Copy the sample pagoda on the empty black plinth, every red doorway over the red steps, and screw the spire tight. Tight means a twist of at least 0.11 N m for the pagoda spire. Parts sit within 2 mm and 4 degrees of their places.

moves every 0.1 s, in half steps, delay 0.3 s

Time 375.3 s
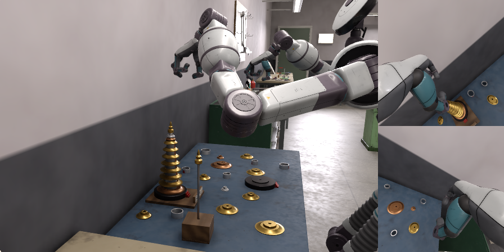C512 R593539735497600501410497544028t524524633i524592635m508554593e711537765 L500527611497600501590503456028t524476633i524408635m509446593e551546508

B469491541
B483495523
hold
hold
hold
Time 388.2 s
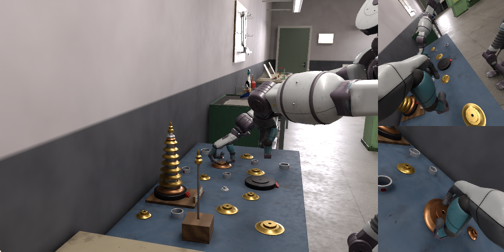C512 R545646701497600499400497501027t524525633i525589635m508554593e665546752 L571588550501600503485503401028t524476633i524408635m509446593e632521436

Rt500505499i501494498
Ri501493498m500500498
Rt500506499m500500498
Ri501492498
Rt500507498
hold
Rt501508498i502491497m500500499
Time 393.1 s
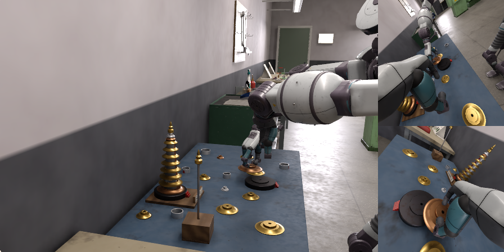C512 R575632648498600497429496429025t525527635i525589636m509556579e659533751 L571588550501600503485503401028t524476633i524408635m509446593e632521436

hold
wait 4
R505496495
R508498490
R513500478
R518502469
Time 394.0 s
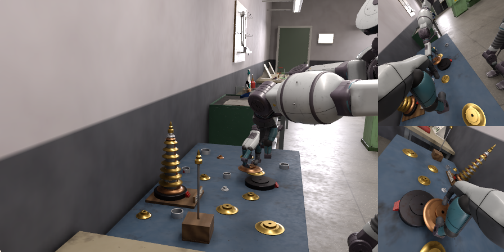C512 R575632648498600497429497430025t525527635i525589636m509556579e659534751 L571588550501600503485503401028t524476633i524408635m509446593e632521436

R526504461
R529506458
R525506459e491524490
R522508464e489520490
R516510474e494518493
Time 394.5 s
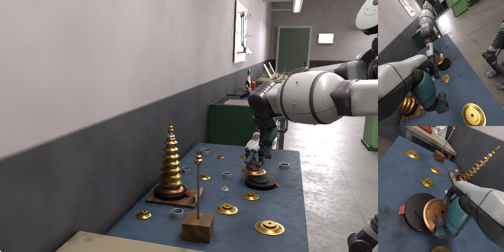C512 R579633642498600497429497430025t525527635i525589636m509556579e658538750 L571588550501600503485503401028t524476633i524408635m509446593e632521436

R512510483e496518493
R506510490e497512495
R505514495e499512496
R501512498e499510496
R500508500e500506498
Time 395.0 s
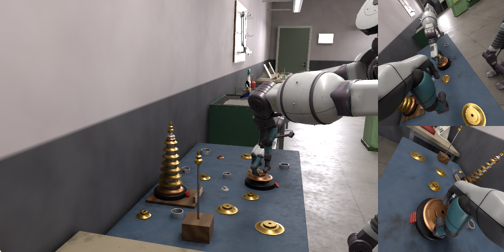C512 R584637634498600497429497430025t525527635i525589636m509556579e656544748 L571588550501600503485503401028t524476633i524408635m509446593e632521436

R502506500e500504498
R500504500e500504498
Re500502498
hold
hold
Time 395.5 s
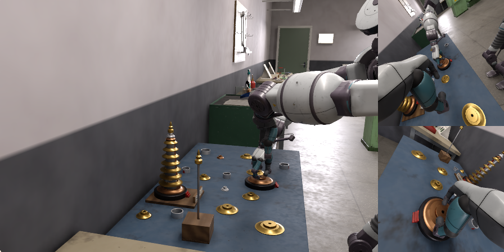C512 R584640634498600497429497430025t525527634i525589636m509556579e656546747 L571588550500600503485503401028t524476633i524408635m509446593e632521436

hold
R502506500t500510497i501490497
Rt500499500i500499500
Ri500501500
hold
Rt500498500i500502500
Ri500502500
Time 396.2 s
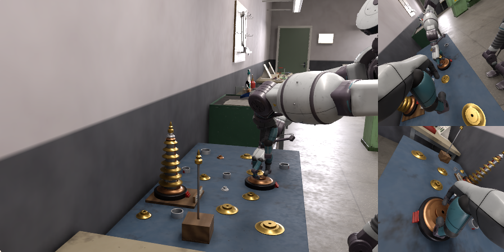C512 R584640633498600497429496430025t525527634i525590636m509556579e656546747 L571588550500600503485503401028t524476633i524408635m509446593e632521436

Rt500496502i500504500
Rt500498501
R498496500
R500492500t500499500
R500482500i500500501m500499502
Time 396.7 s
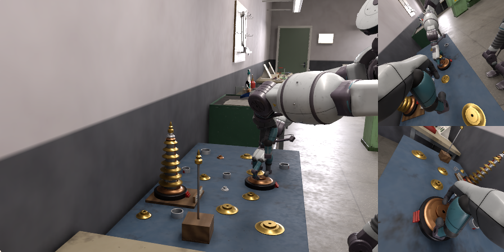C512 R584641633498600497429497430031t525524635i525594636m509556579e656547747 L571588550500600503485503401028t524476633i524408635m509446593e632521436

R499470502i499499500m500499507
R494462512t499500500i499498500m500498509
R487464525500502500500m500499509
R475472551500504500500m500500507e514458515
R463484578500504500500e521452520
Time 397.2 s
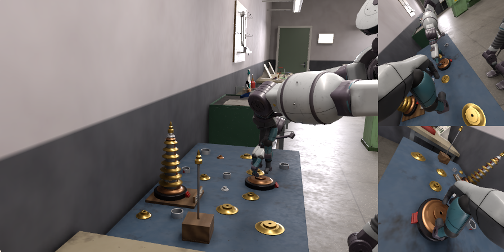C512 R584635634498600497429496430030t525523635i524594636m509554585e657543748 L571588550501600503485503401028t524476633i524408635m509446593e632521436

R455492597500506500500e525454519
R449500606500506500500m500500501
R445500609500506500500
R446500611500508500500
R446500611500508500500
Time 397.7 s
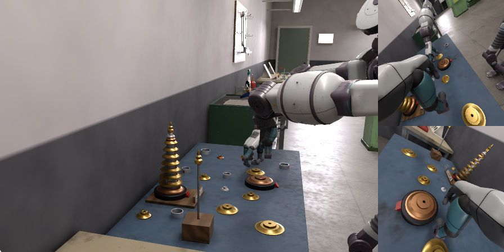C512 R574631655497600497426496433030t524523635i524593636m509554592e663532753 L571588550500600503485503401028t524476633i524408635m509446593e632521436

R448502613502508500500
R448500613502508500500
R448500611500506500500e509502504
R446504611500506500500e504510501
R446504611502508500500e500518498
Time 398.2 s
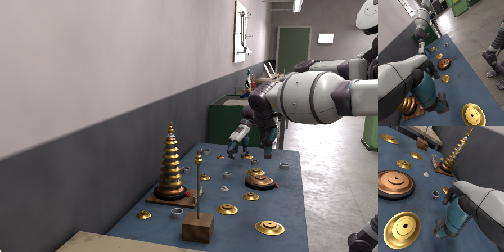C512 R561631682497600498422496437030t524523635i524593636m509554592e667528756 L571588550500600503485503401028t524476633i524408635m509446593e632521436

R448504611502508500500e497522497
R447506609502506501500e492524494
R447508609502506501500e483526490
R445506609500508502500e476526485
R446506611500508500500
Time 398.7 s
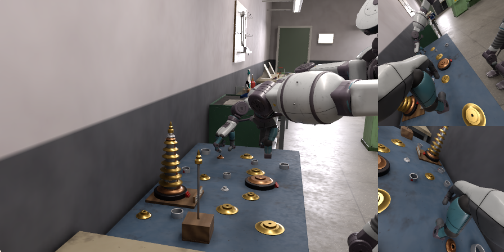C512 R546632714498600497418497442030t524523635i524593636m509554592e667533755 L571588550500600503485503401028t524476633i524408635m509446593e632521436

R446504611502508500500
R449508606502508501500
R451510600502506501500
R460514583504506501500e447524465
R471516560e454516470
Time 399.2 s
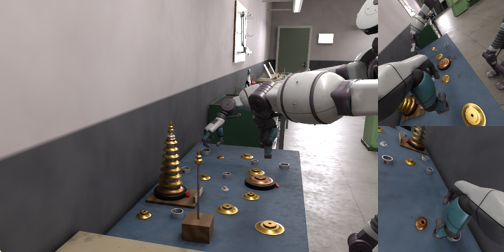C512 R533633740498600497415496447030t524523635i524593636m509554592e661539751 L571588550500600503485503401028t524476633i524408635m509446593e632521436

R481516535
R491514516502502500500
R497510505
hold
hold
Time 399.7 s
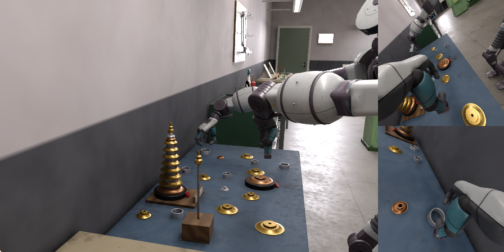C512 R526637757497600497414496450030t524523635i524593636m509554592e649547742 L571588550500600503485503401028t524476633i524408635m509446593e632521436

hold
R503490505500506500500t499498503i499502503
R508478517500512500500t498494509i498505509
R514458536500524500500t498495509i499503508
R522442550500536500500t497498506i499503506
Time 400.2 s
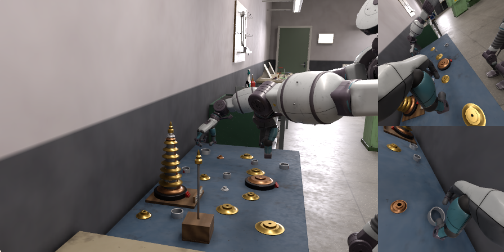C512 R526637758497600498412497452031t524523635i524594637m509554592e648547742 L571588550501600503485503401028t524476633i524408635m509446593e632521436

R529422565500548502500e561424552
R533414570500554502500t498500501
R533410572500554500500t502498501
R533412572500554500500t502498500
R530410575500556500500e544418521
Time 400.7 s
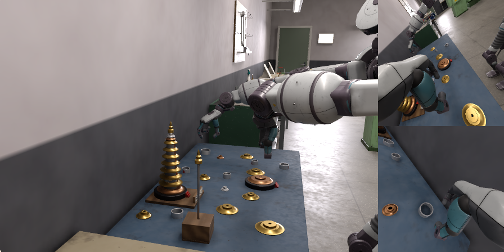C512 R531621772496600500401496485037t520519645i522599647m509554592e662531753 L571588550500600503485503401028t524476633i524408635m509446593e632521436

R529412573500556500500e532420513
R527422564500554498500
R520434551501556498500e517454502
R508474519501556498500e500480498
R493510487501556498500e475498491
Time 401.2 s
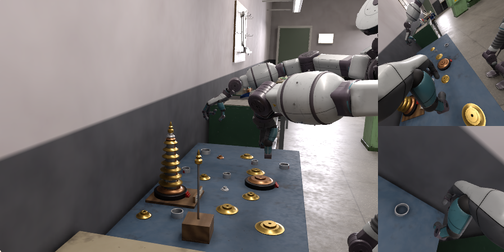C512 R539600789496600500405496530039t522517645i522599647m509554592e671515758 L571588550501600503485503401028t524476633i524408635m509446593e632521436

R477548454502556500500e453518484
R468574432504556499500e433532475
R465588420503556497500e413534463
R465588418501556498500e398534452
R467590417501556498500e394540442
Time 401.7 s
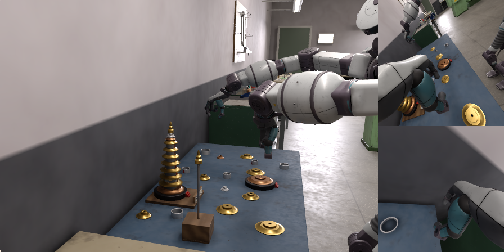C512 R539600788497600501432497573039t522517645i522599647m509554592e670510757 L571588550500600503485503401028t524476633i524408635m509446593e632521436

R467590417501554498500e392548433
R467588421501552498500e397556425
R471582427501548498500e406558423
R479572443501536498500
R487558460501524498500
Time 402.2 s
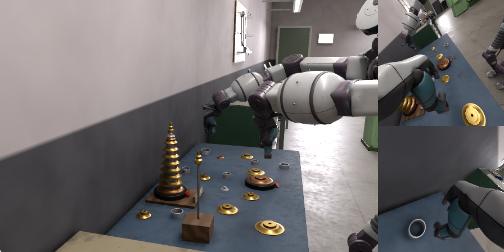C512 R530623768498600503476497597039t522517645i522599647m509554592e646520745 L571588550500600503485503401028t524476633i524408635m509446593e632521436

R493536479500514498500
R498520490
hold
R502504500
hold
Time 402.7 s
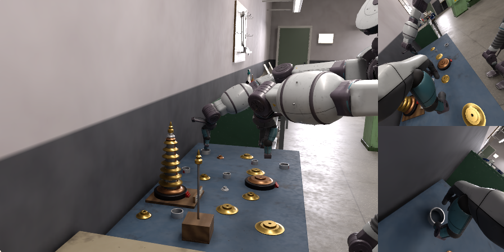C512 R526637757500600503501497600039t522517645i522599647m509554592e629533730 L571588550500600503485503401028t524476633i524408635m509446593e632521436

R500502500
hold
R500504500
R502508500
R502514500
R502520501
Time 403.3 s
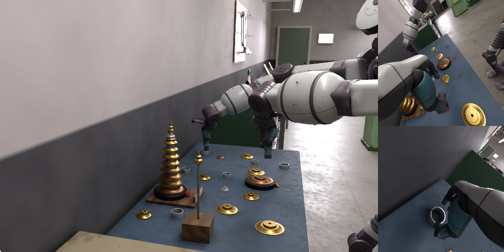C512 R526638757500600503500497600039t522517645i522599647m509554592e629533730 L571588550501600503485503401028t524476633i524408635m509446593e632521436

R502524501
R502522500
R500518500502500501500
R500514500e494504493
R500512500e495500495
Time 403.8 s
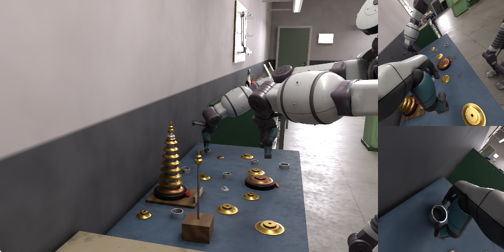C512 R527643757500600503500497600039t522517645i522599647m509554592e629536729 L571588550501600503485503401028t524476633i524408635m509446593e632521436

R500506500
hold
hold
hold
R500506500t500502497i500499497
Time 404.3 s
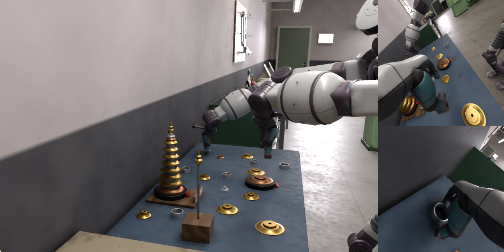C512 R527646757500600504500496600039t522517645i522599647m509554592e628537728 L571588550501600503485503401028t524476633i524408635m509446593e632521436

R500508500t501505492i501496492
R500508500t502505492i502496492
Rt502505492i502496492
Rt500501502i500498502
R500500500t499503503i500495503m500500498
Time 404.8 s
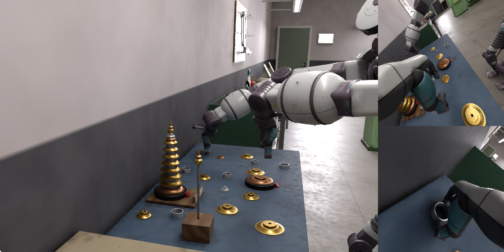C512 R527647757500600504500496600033t523521638i523596640m509554592e628538728 L571588550501600503485503401028t524476633i524408635m509446593e632521436

Rt499506503i500492502m500499496
Rt500508500i501492499
Rt501508498i501492497m500500496
R500496500m500500496
R500488500m500500496
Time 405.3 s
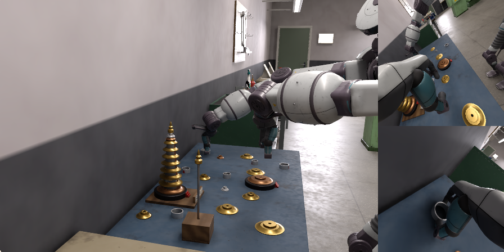C512 R527647757500600504500496600032t523522639i523594641m509554590e628538728 L571588550500600503485503401028t524476633i524408635m509446593e632521436

R501472496500496500500m500500496
R502456491500490500500
R506440482500478500500m500500496
R514430472498466499500e544436547
R517420459498452499500e560424556
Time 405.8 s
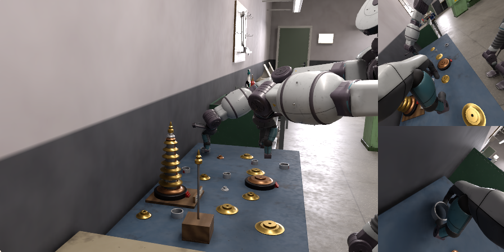C512 R527641756500600504497496600031t524522639i524594640m509554583e630534731 L571588550501600503485503401028t524476633i524408635m509446593e632521436

R519414450498442500500i501493499m500502498e571426559
R522416446498436499500e577438558
R522412446498434499500e578442552
R520412444498434499500e578450546
R520412444498434500500e577452540
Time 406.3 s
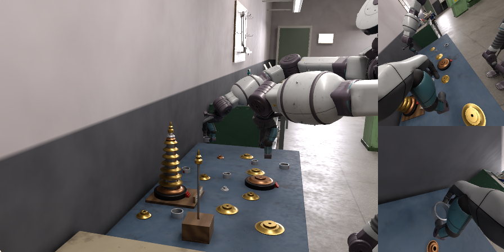C512 R530623747498600504459496591032t523522639i524594640m509555579e641520742 L571588550501600503485503401028t524476633i524408635m509446593e632521436

R520412446496434501500e574456534
R522416446496434499500e566460528
R523424439498434499500e556470522
R525442431498434499500e542476515
R527462420496434499500e533480511
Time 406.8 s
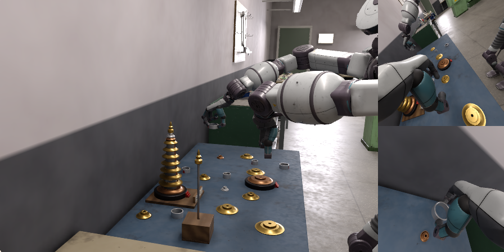C512 R536597730497600503412496547032t523522639i524594640m509556579e664504754 L571588550501600503485503401028t524476633i524408635m509446593e632521436

R531480411496434499500
R534492406498434499500
R533496404498434499500
R537502401496434499500e496504499
R535502402496434499500e485510495
